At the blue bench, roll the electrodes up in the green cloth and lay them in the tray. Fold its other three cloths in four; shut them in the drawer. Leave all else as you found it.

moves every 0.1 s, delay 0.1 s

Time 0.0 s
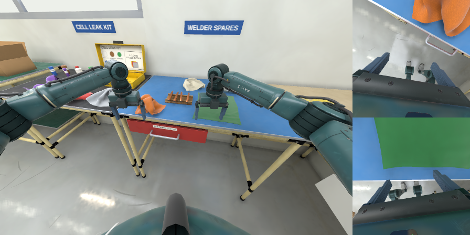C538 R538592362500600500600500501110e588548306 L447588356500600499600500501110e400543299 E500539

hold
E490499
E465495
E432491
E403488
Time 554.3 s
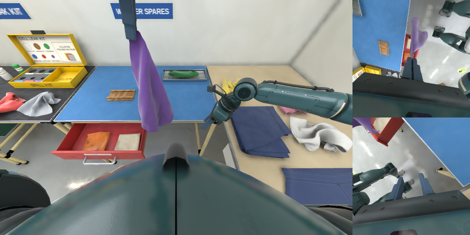C551 R531609327457590501545520587040e617549287 L475524325482598510499510400002e419484289 E500552

B533500499
B517500500
hold
B499500500
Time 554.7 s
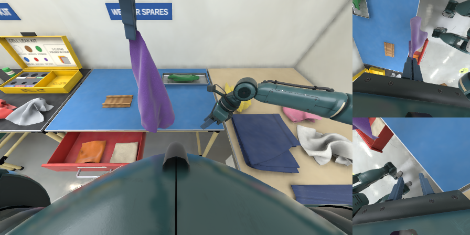C551 R531610326457590500545521587040e617549285 L475524325482598509499509400002e419483287 E500552

B501500500
B503500500
B505500500
B506500500
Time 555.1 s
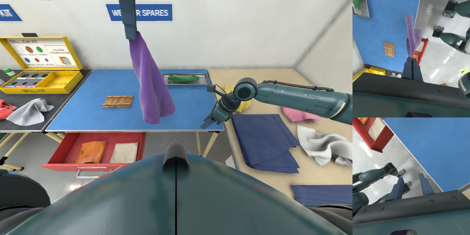C551 R531610326457590500545521587040e617549285 L475524325482598509499509400002e419484287 E500552

B506500500
B507500500
B508500500
B509500500
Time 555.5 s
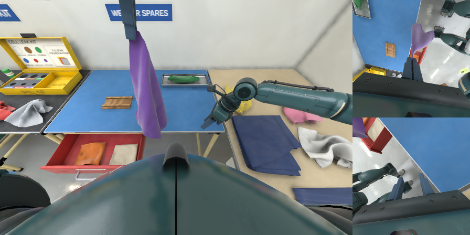C551 R531610326457590500545521587040e617549286 L475524325482598509499509400002e419484288 E500552

B509500500
B510500500
B510500500
B511500499
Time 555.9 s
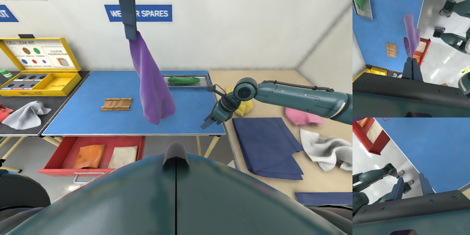C551 R531610326457590500545521587040e617549286 L475524325482598509499509400002e419484288 E500552

B511500499
B511500500
B511500500
B510500500
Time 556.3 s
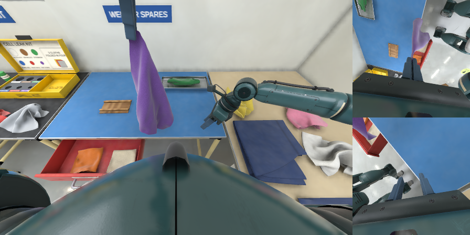C551 R531610326457590500545521587040e617549286 L475524325482598509499509400002e419484288 E500552

B510500500
B510500500
B510500500
B510500500
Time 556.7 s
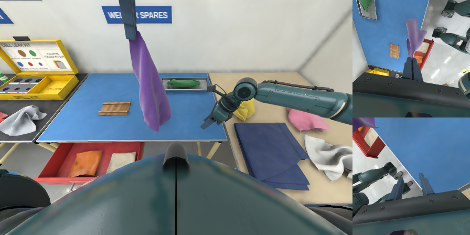C551 R531609326457590500545521587040e617549286 L475524325482598509499509400002e419484288 E500552

B509500500
B508500500
B507500500
B507500500
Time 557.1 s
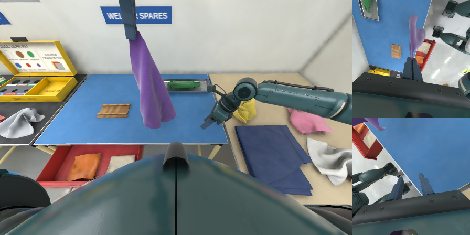C551 R531610326457590500545521587040e617549285 L475524325482598509499509400002e419484288 E500552

B506500500
B505500500
B504500500
hold
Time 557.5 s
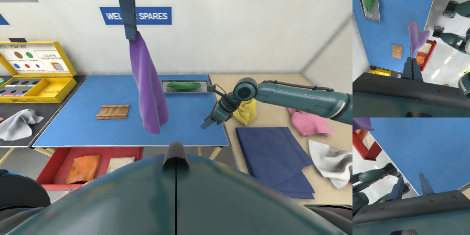C551 R531610326457590500545521587040e617549285 L475524325482598509499509400002e419484288 E500552

B501500500
hold
B501500500
B502500499
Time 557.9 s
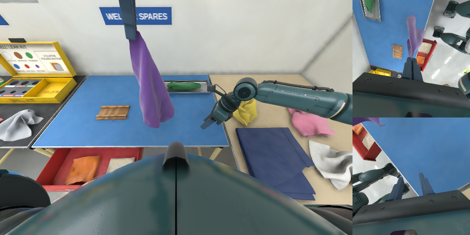C551 R531610326457590500545521587040e617549286 L475524325482598509499509400002e419484288 E500552

B503500499
B503500500
B504500501
B505500500
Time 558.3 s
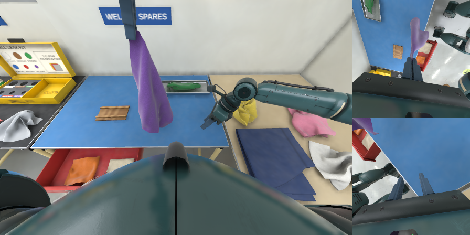C551 R531610326457590500545521587040e617549286 L475524325482598509499509400002e419484288 E500552

B505500500
B505500500
B505500500
B504500500
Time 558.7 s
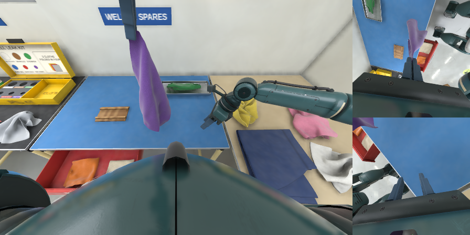C551 R531610326457590500545521587040e617549285 L475524325482598509499509400002e419484288 E500552

B504500500
B503500500
B502500500
hold
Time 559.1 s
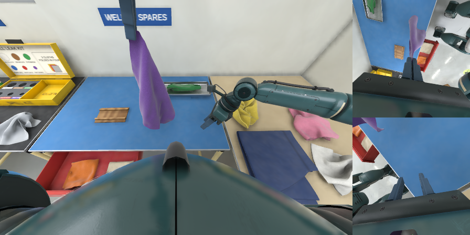C551 R531610326457590500545521587040e617549286 L475524325482598509499509400002e419484288 E500552

hold
hold
hold
hold
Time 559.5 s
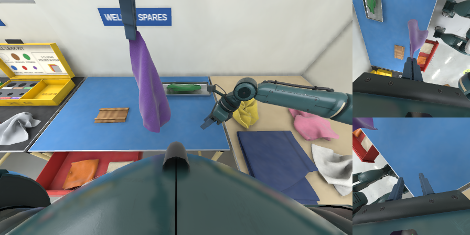C551 R531610326457590500545521587040e617549286 L475524325482598509499509400002e419484288 E500552

hold
hold
hold
hold
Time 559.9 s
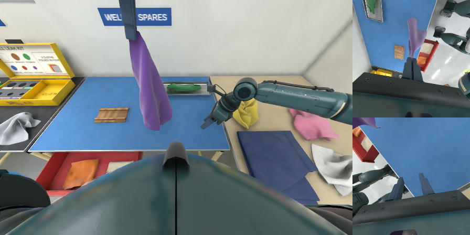C551 R531610326457590500545521587040e617549286 L475524325482598509499509400002e419484288 E500552

hold
hold
hold
hold
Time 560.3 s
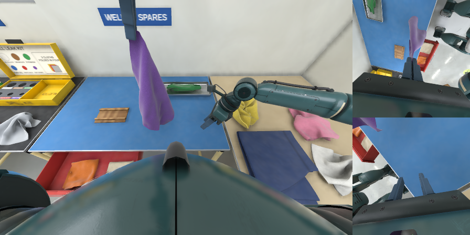C551 R531610326457590500545521587040e617549286 L475524325482598509499509400002e419484288 E500552

hold
hold
hold
hold
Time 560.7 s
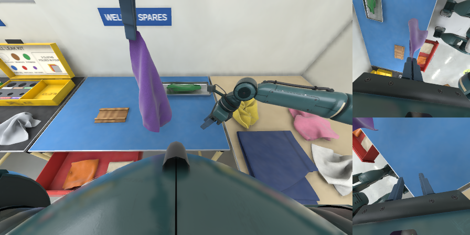C551 R531610326457590500545521587040e617549286 L475524325482598509499509400002e419484288 E500552

hold
hold
hold
hold
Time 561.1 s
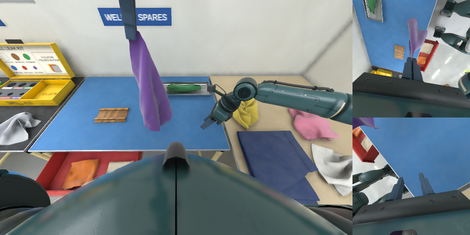C551 R531610326457590500545521587040e617549286 L475524325482598509499509400002e419484288 E500552

hold
hold
hold
hold
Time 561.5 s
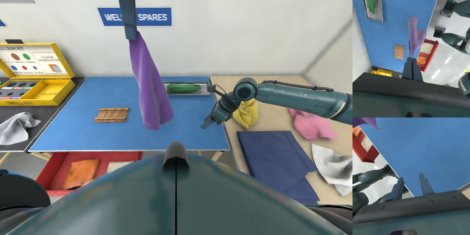C551 R531610326457590500545521587040e617549286 L475524325482598509499509400002e419484288 E500552

hold
hold
hold
hold
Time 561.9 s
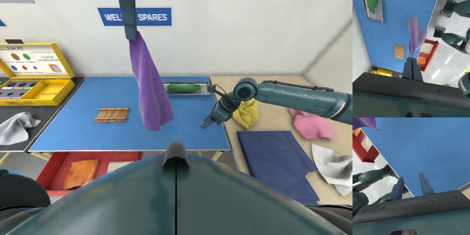C551 R531610326457590500545521587040e617549286 L475524325482598509499509400002e419484288 E500552

hold
hold
hold
hold
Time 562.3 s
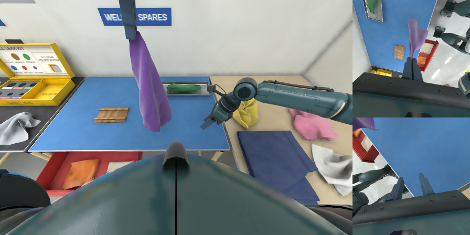C551 R531610326457590500545521587040e617549286 L475524325482598509499509400002e419484288 E500552

hold
hold
hold
hold
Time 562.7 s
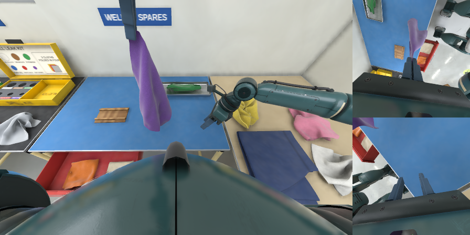C551 R531610326457590500545521587040e617549286 L475524325482598509499509400002e419484288 E500552

hold
hold
hold
hold
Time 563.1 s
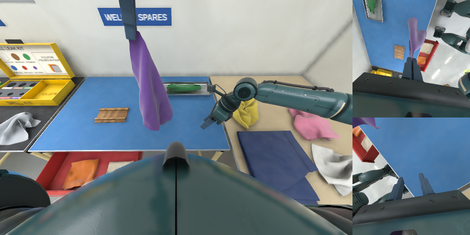C551 R531610326457590500545521587040e617549286 L475524325482598509499509400002e419484288 E500552

hold
hold
hold
hold
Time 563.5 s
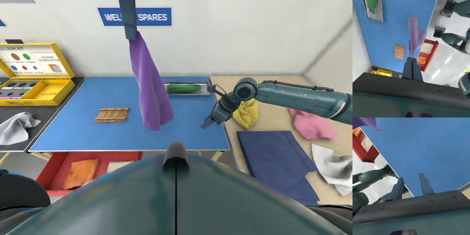C551 R531610326457590500545521587040e617549286 L475524325482598509499509400002e419484288 E500552

hold
hold
hold
hold
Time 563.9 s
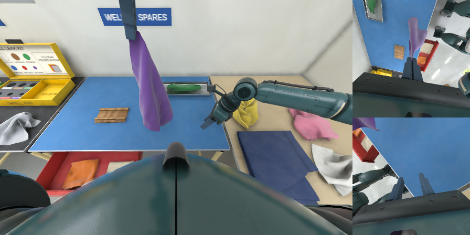C551 R531610326457590500545521587040e617549286 L475524325482598509499509400002e419484288 E500552

hold
hold
hold
hold
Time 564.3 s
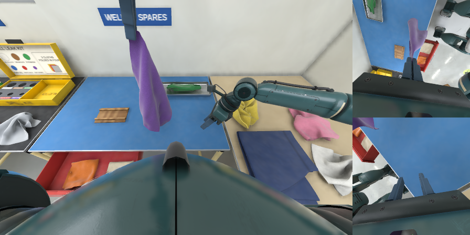C551 R531610326457590500545521587040e617549286 L475524325482598509499509400002e419484288 E500552

hold
R499497501501499502500 L500500500500503500500
R497494501503498505500 L500500500500506500500
R495490501504496508500 L500500500499509500500
R494487502505495510497 L500500500499512500500
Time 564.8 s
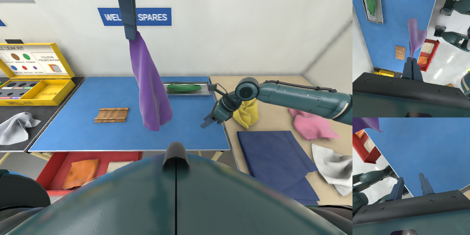C551 R530608327453588502542521588040e618549285 L475524325483598510493509401002e418484288 E500552

R494486503506495511500 L499500501500513500500
R494486503506495511500 L499500501500513500500
R494486503505495511500 L500500500499513501500
R494485503505495511500 L500500500499513501500
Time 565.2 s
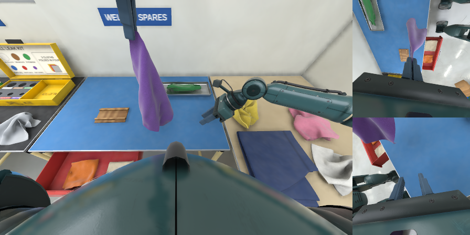C551 R527602328439579504532519593037e620550281 L475524326485598512475508404002e416486289 E500552

R494485502506495512500 L500500500499513500500e496501499
R493485502506495512497 L499500500500513500500
R493486501506495511500 L500500500500513500500
R494486502505495511500 L500500501499513500500
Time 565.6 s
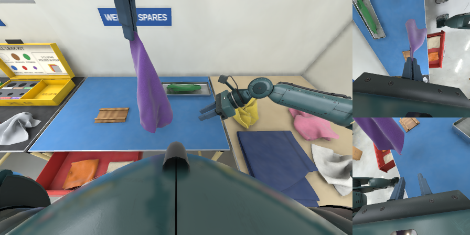C551 R524595329426567505522516596034e622551278 L475524326487598514456507410002e415486289 E500552

R494485502505495511500 L500500501499513500500
R495485502506495511500 L500500500500514500500
R495485501506495511500 L500500500500514500500
R494485501505495511497 L499500500499513501500
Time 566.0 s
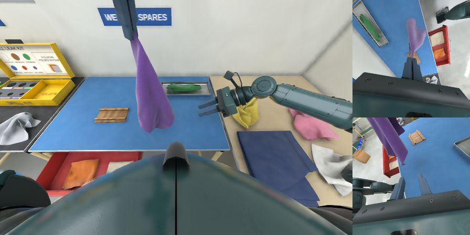C551 R522589329416554504512511599034e623554275 L475524326490598516439507421002e413489290 E500552

R494485502505495511500 L500500501499513501500
R494485502506495511500 L500500501500513500500e497502500
R495487501505496510500 L500500500500511500500
R496488500504496509500 L500500499500510500500
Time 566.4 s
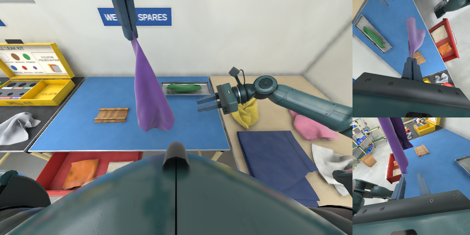C551 R519583330408540502503504600031e622557275 L475524326493598517425506434002e412490290 E500552

R497491501503497507500 L500500500499508500500
R498494501502498505500 L500500500499505500500
Re500499501 L500500500500503500500
hold
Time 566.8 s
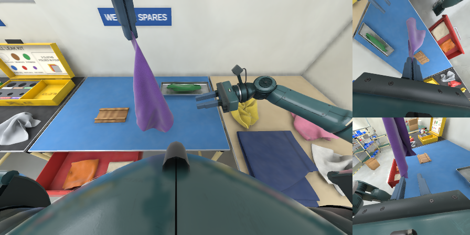C551 R518579330405531499499500600031e621560274 L475524326494598517419505441002e411491291 E500552

hold
hold
hold
hold
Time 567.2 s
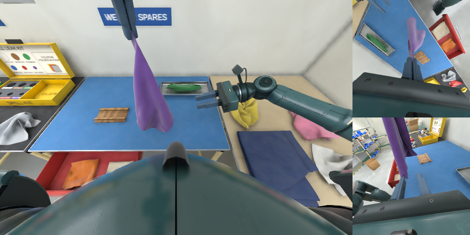C551 R518579330405531499499500600031e621560275 L475524326494598517419506442002e411491291 E500552

hold
hold
hold
hold
hold
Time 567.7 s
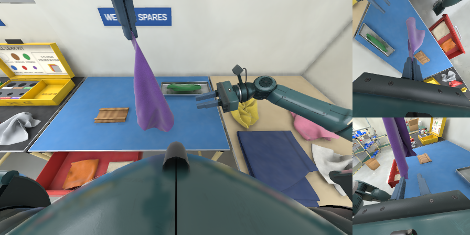C551 R518579330405531499499500600031e621560275 L475524326494598517419506442002e411491291 E500552

hold
hold
hold
hold
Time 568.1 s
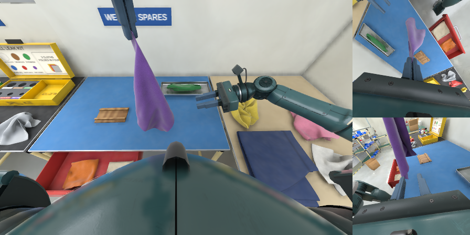C551 R518579330405531499499500600031e621560275 L475524326494598517419506442002e411491291 E500552

hold
hold
hold
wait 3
L499500501502502501500
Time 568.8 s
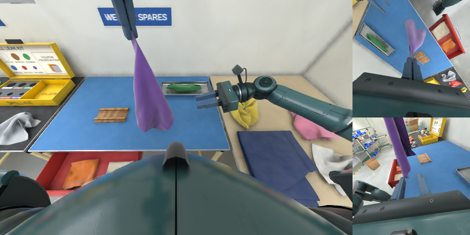C551 R518579330405531499499500600031e621560275 L475524326494598517419505442002e411491291 E500552

L499500501504504503500
L500500502506507504500
L501499502508509504500
L500499503509510505500
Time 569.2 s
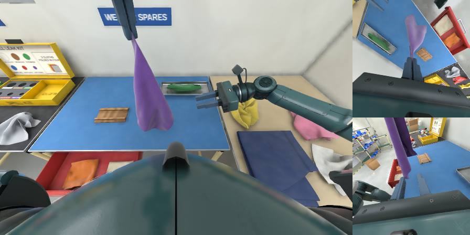C551 R518579330405531499499500600031e621560275 L475524327492597524414506449002e411491290 E500552

L499500503509509505500e498495495
L500500503509509505500
L500500503509510505500
L500500503509510505500
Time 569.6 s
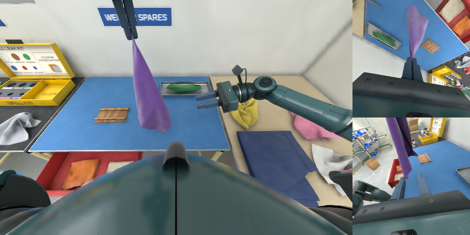C551 R518579330405531499499500600031e621560275 L474524328489592538408505462002e410490289 E500552

L500500503509510505500
L500500503509510505500
L500500503509510505500
L501499503509509503500
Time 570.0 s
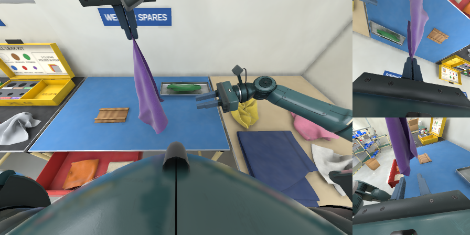C551 R518579330405531499499500600031e621560275 L474524329489585552403502477002e408490288 E500552

L501499503510509502500
L501500503510509501500
L501500503510509500500
L500500503511508500500
